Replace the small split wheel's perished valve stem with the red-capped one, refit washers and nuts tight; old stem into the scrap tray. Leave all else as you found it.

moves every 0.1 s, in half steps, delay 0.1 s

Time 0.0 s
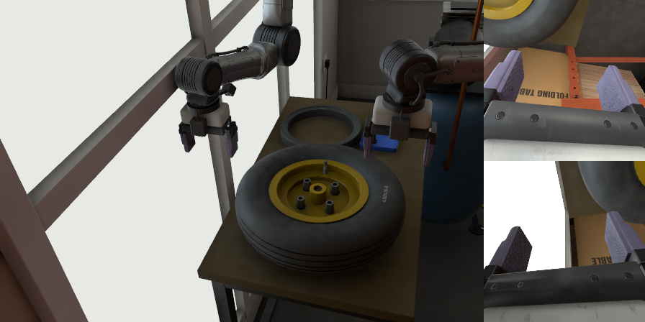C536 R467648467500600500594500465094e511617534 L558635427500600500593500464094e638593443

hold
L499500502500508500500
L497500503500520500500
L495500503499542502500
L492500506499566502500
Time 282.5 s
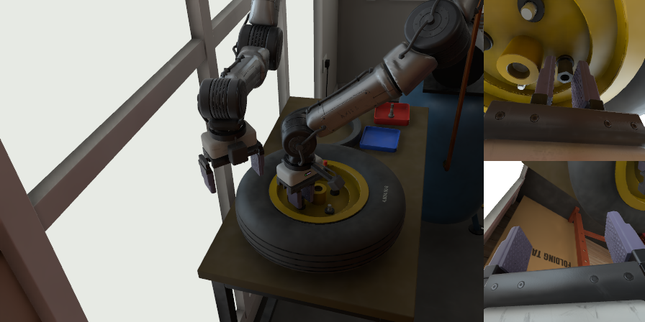C536 R480645435500600500591500541094e500609513 L515683457500600500422500437024e581589458

L496500499500378500500
L497500500500376500500
L500500497500376500500e505510507
L501500496500378500500
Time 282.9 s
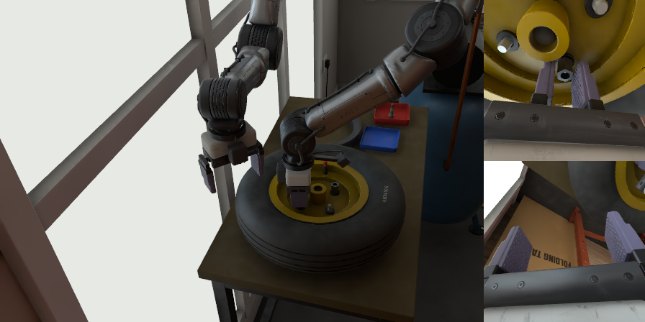C536 R480645435500600500591500541094e500609513 L514683457500600500498500400024e582591460

L501500496500378500500
L501500498500378500500
L503502500500376500500e509512508
L503500500500376500500
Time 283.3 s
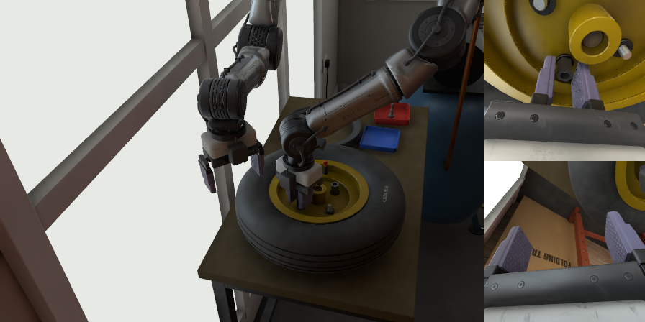C536 R480645435500600500591500541094e500609513 L514683456500600500575500434024e583593462

L504500501500378500500
L503500503500378500500
L500500503500378500500e505512515
L499500502500386500476
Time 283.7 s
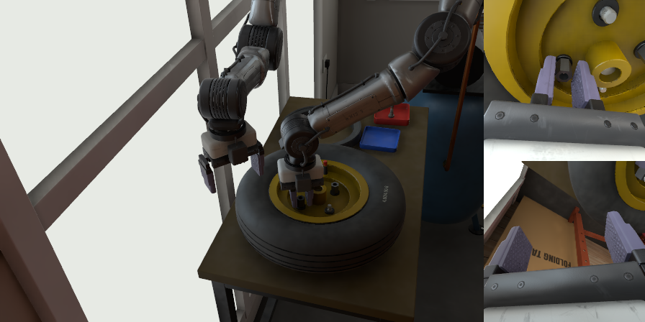C536 R480645435500600500591500541094e500610513 L515683457500600500599500515024e586596465

L499500502500426500500
L500502503500470500500
L500500500
L500500500500500500500
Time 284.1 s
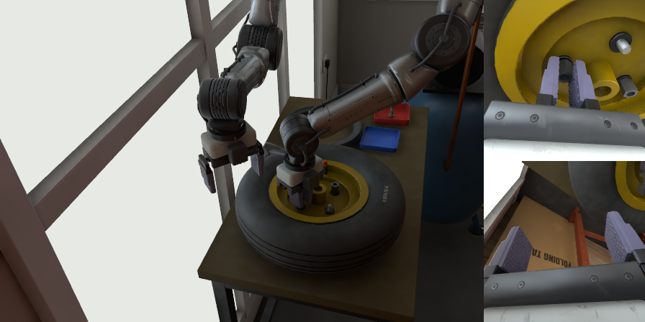C536 R480645435500600500591500541094e500609513 L515683457500600500583500556016e586598467

hold
L500500500500508500500
L500500500500548500500
L500500500500592500500e496488483
L500500500499618502500
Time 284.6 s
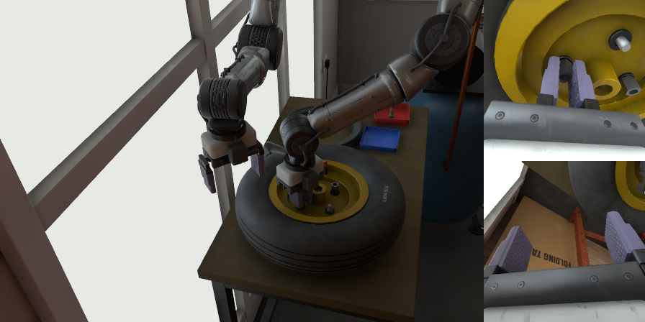C536 R480645435500600500591500541094e500609513 L515683457500600500589500545016e586598467

L502500501499624502500
L502500501500624500500
L502500501500622500500e493484484
L502500501499622502500
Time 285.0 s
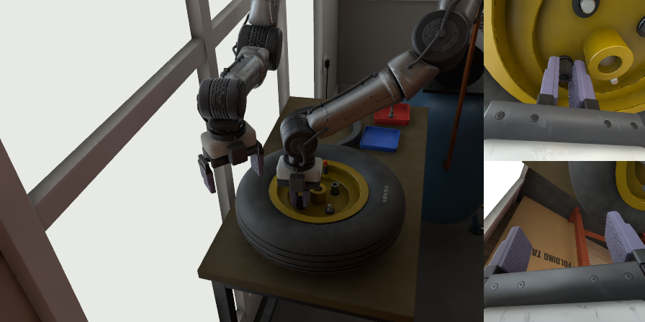C536 R479645435500600500591500541094e500610513 L515683457500600500593500462016e585595463

L502500501500624500500
L502500501502624501500
L502500501502622501500e493484486
L502500501502622501500
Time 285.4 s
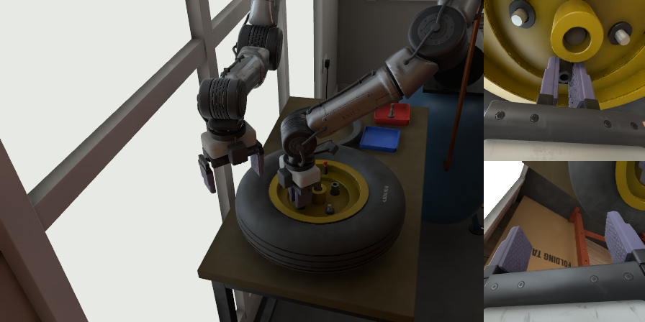C536 R480645435500600500591500541094e500610513 L515683457500600500531500405016e583592461

L502500501502622501500
L502500501502624501500
L502500501502624501500e491486489
L502500501502622501500
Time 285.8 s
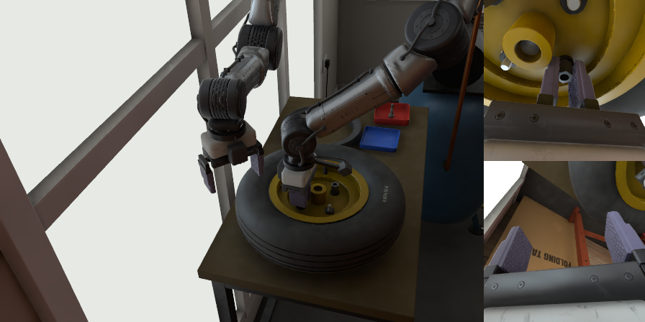C536 R479645435500600500591500541094e500609513 L515684457500600500447500415016e581590459

L500500500500622500500
L500500500500622500500
L500500500500624500500
L500500500500624500500e491488492
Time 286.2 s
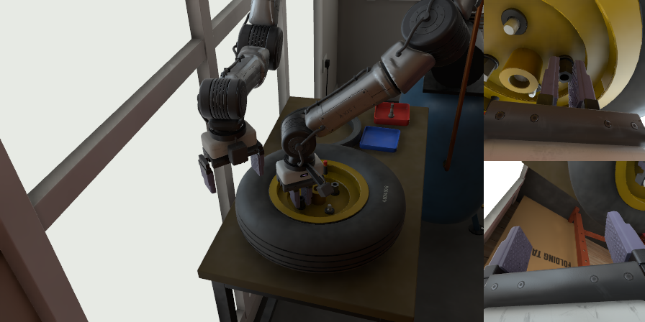C536 R480645435500600500591500541094e500609513 L515684457500600500401500486016e580587458

L500500500500622500500
L500500500500622500500
L500500500500622500500
L500500500500624500500e491490498
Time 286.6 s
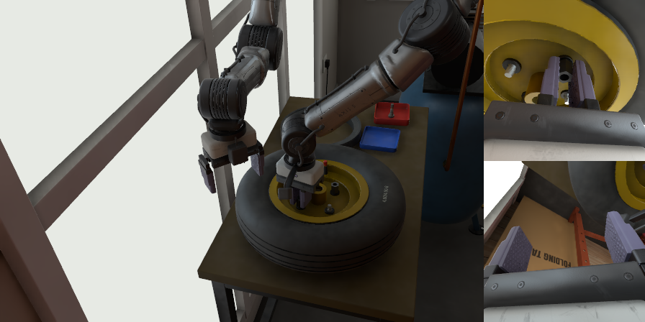C536 R480645435500600500591500541094e500610513 L515684457500600500425500567016e578586456

L500500500500616500500
L500500500500574500500
L500500500500530500500
hold
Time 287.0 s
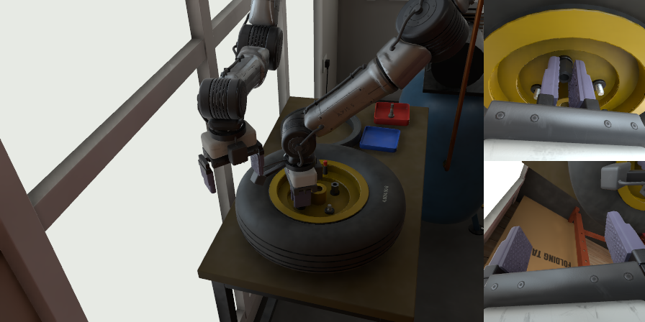C536 R480645435500600500591500541094e500609513 L515684457500600500491500600016e577584456

hold
hold
L500500500500500500510
L500500500500500500508
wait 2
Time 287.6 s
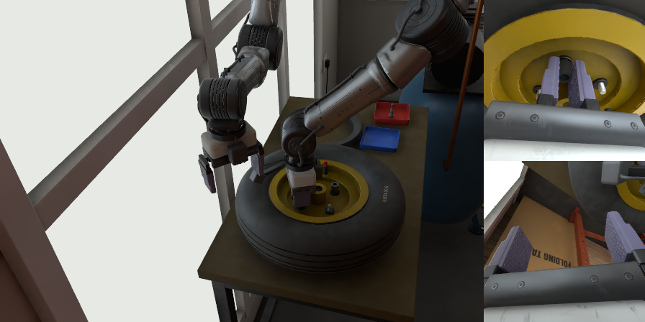C536 R480645435500600500591500541094e500609513 L515684457500600500493500600016e577584456

L500500500500492500500
L498500499500452500500
L498500499500410500500
L498500499500388500500
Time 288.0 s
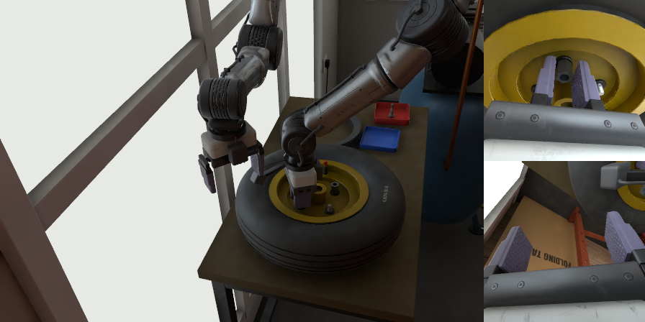C536 R480645435500600500591500541094e500609513 L515684457500600500481500598024e577584456

L500500497500382500500
L500500497500382500500
L503500500500382500500
L502500501500382500500
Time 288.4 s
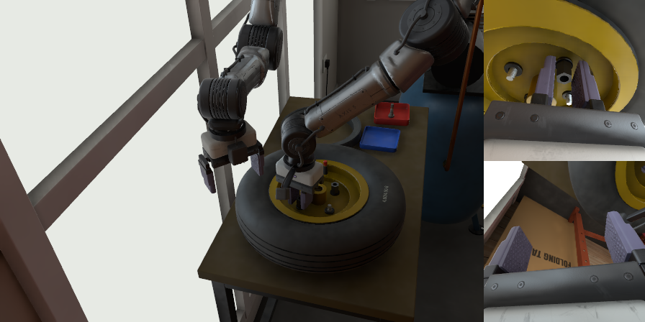C536 R480645435500600500591500541094e500609513 L515684456500600500415500553024e579587458

L503500503500382500500
L500500503500382500500
L499500502500390500476e503508505
L499500502500430500500
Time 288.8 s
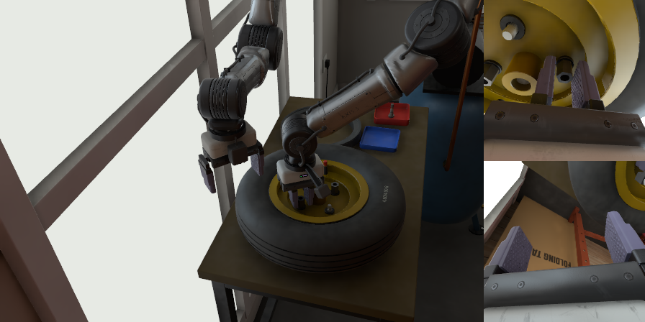C536 R480645435500600500591500541094e500609513 L515684457500600500404500473024e582590459

L500500500500472500500
hold
hold
hold
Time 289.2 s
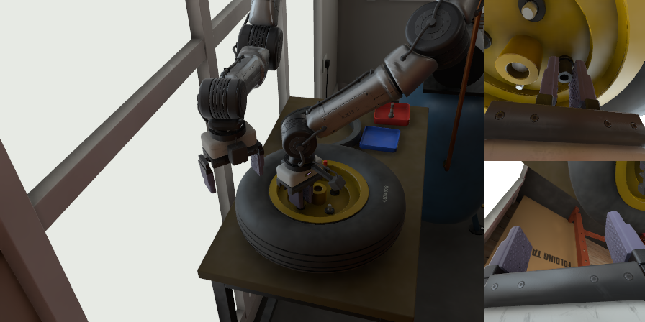C536 R480645435500600500591500541094e500609513 L515684457500600500417500444017e582590459

L500500500500508500500
L500500500500546500500
L500500500500590500500
L500500500500614500500
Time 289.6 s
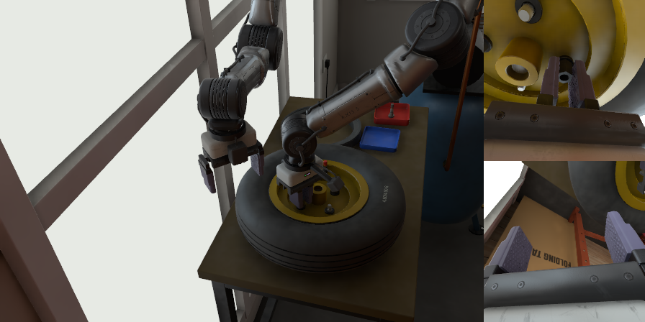C536 R480645435500600500591500541094e500609513 L515684457500600500411500455016e582590459

L502500501500618500500
L502500501500620500500e490486494
L502500501500616500500
L502500501500594500500
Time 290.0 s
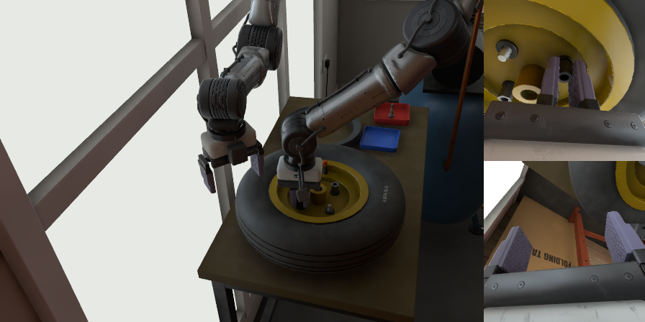C536 R480645435500600500591500541094e500609513 L515684457500600500406500535016e580588458

L502500501500572500500
L502500501500562500500
L502500501500560500500
L502500501500560500500
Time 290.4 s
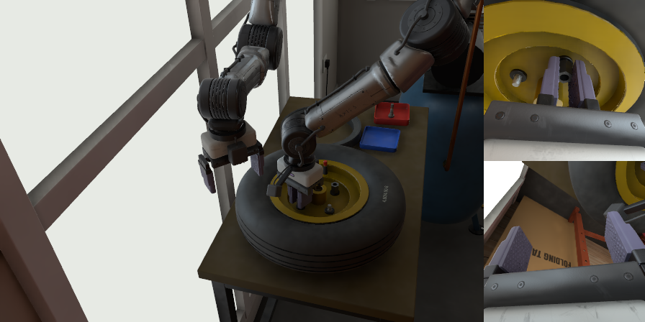C536 R480645435500600500591500541094e500609513 L515684457500600500440500580016e579587457

L502500501500558500500
L500500500500546500500e494492495
L500500500500496500500
hold
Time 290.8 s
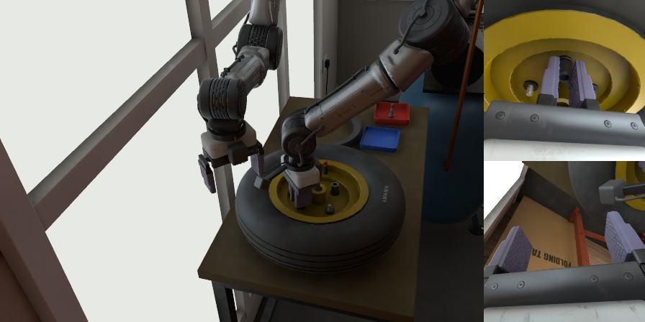C536 R480645435500600500591500541094e500609513 L515684457500600500471500596016e578586457

hold
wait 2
L500500500500496500510
L500500500500496500506
hold
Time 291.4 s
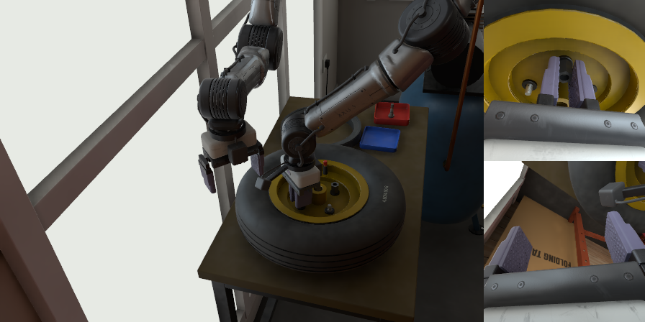C536 R480645435500600500591500541094e500609513 L515684457500600500465500594016e578586457

hold
hold
L500490500
L500476500
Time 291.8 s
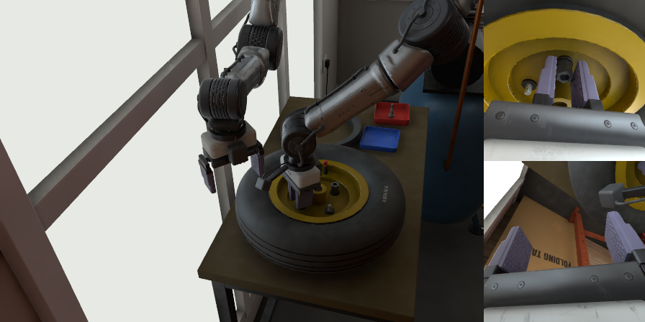C536 R480645435500600500591500541094e500609513 L515684457500600500464500593022e578586457

L503462500500496500500
L504454501500492500504
L512458513500476500500
L525468524500456500500
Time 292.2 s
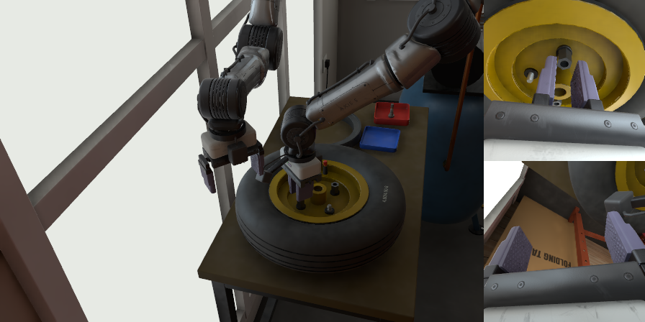C536 R480645435500600500591500541094e500609513 L515677457500600500461500592022e581582450

L541484538501432498500
L552494547503410500500
L561500555500394500500
L564502557500388500500
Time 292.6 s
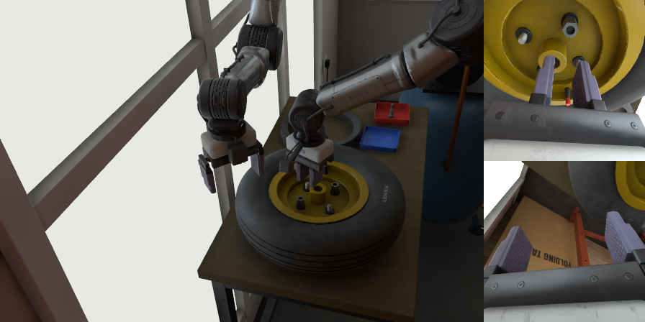C536 R480645435500600500591500541094e500609513 L523672464500600500425500566026e589583445

L564502560500386500500
L564502557501386498500
L564500557501386498500
L564502557500386500500
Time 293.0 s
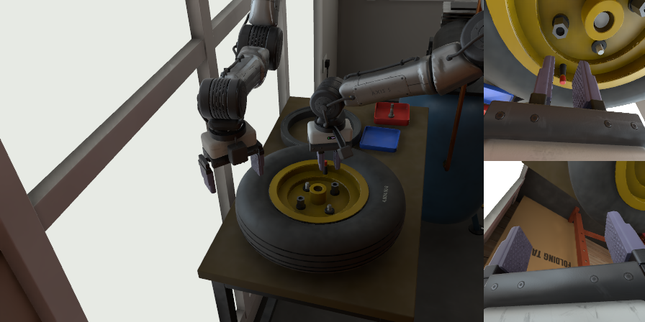C536 R480645435500600500591500541094e500609513 L536672476500600500400500493026e605592447

L566502559500386500500
L566502559500386500500
L564502557500386500500
L564502557501386498500
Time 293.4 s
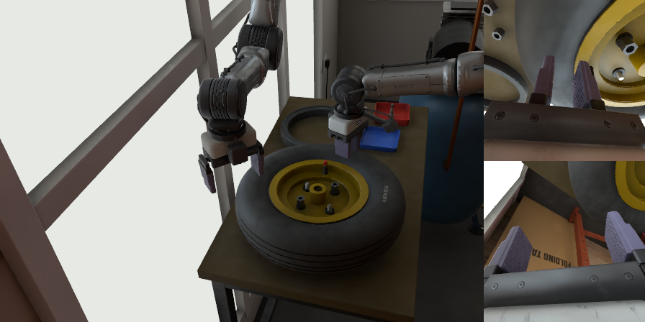C536 R480645435500600500591500541094e500609513 L549672488500600500437500423026e622604457

L564512557501386498500
L564526557500388500500
L561550558500392500500e569526601
L557570554500400500500e558518599
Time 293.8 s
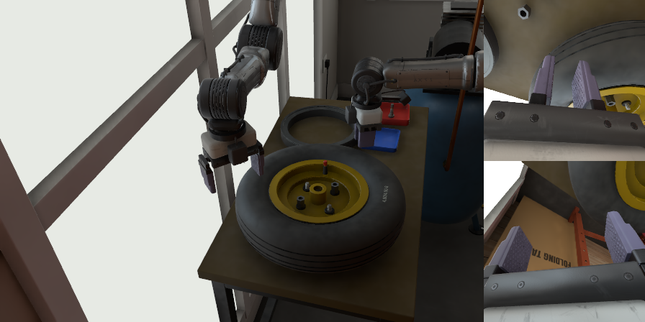C536 R480645435500600500591500541094e500609513 L563675499500600500512500401026e639612476

L546580542500418500500e535512585
L535580530500440500500
L518562516500466500500
L508542506500486500500
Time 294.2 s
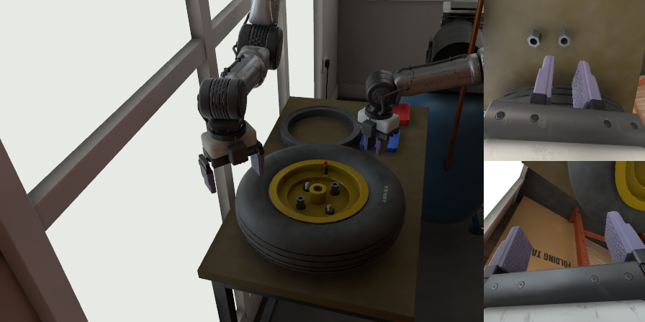C536 R480645435500600500591500541094e500609513 L573690509500600500566500425026e648615493

L502520501
L500508500
L499500502500500500500
hold
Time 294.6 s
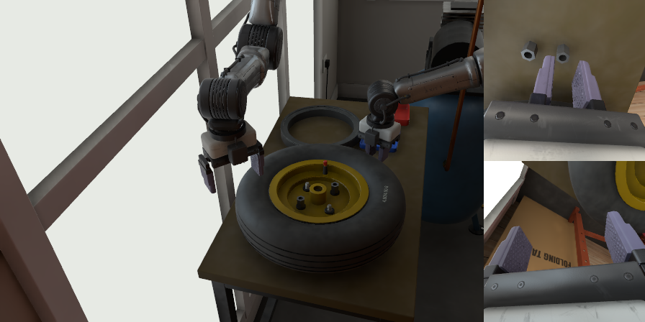C536 R480645435500600500591500541094e500609513 L574696509500600500571500429026e647616496

L500500500
L500508500
L498520499
L496532499
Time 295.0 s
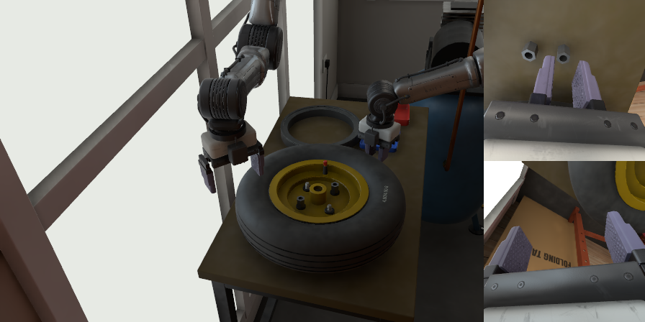C536 R480645435500600500591500541094e500609513 L573697509500600500571500429026e646616496

L496540499
L497536500
L500526500
L501514498
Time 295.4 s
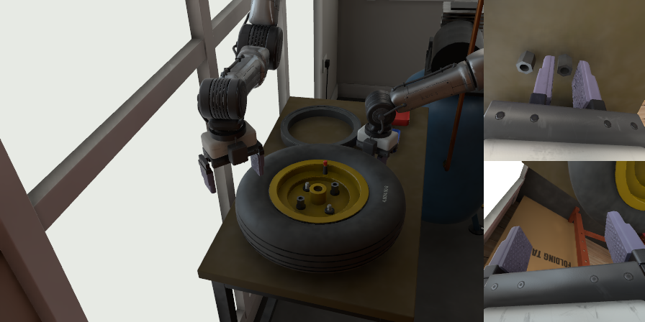C536 R480645435500600500591500541094e500609513 L573704509500600500571500429026e643617497

L500506500
hold
L500500500500498500474
L500500500
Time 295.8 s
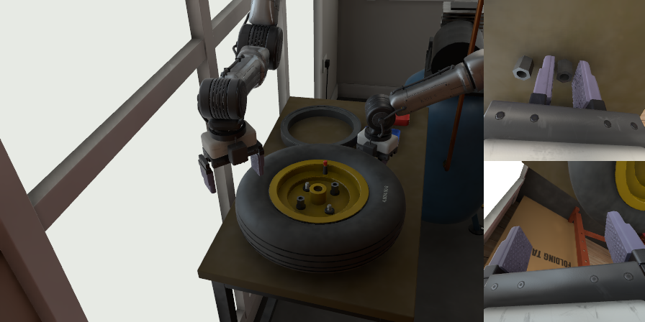C536 R480645435500600500591500541094e500609513 L573706509500600500571500429026e642617498

hold
hold
hold
hold
